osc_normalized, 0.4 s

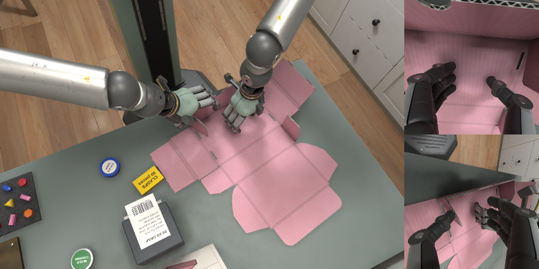R 431 -121 101, 0 59 -81, 2 81 59, 57, tips 0 -39 145, 23 36 147, 0 35 147, -23 35 146. L 490 -4 21, 0 -1 -100, 1 100 -1, 54, tips 0 36 145, 23 -36 147, 0 -36 147, -23 -36 147. Base. Camera 769 -356 835, -34 24 -91, 58 81 0

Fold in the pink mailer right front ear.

[-0.173, 0.270, -0.090, 0.000, 0.000, 0.000, 0.16, 0.000, 0.008, 0.001, 0.000, 0.000, 0.000, 0.000, 0.000, 0.000, 0.000, 0.000, 0.000, 0.000, 0.000, 0.000, 0.000, 0.000, 0.000, 0.07, 0.000, 0.000, 0.000, 0.000, 0.000, 0.000, 0.000, 0.000, 0.000, 0.000, 0.000, 0.000, 0.000, 0.000, 0.000]
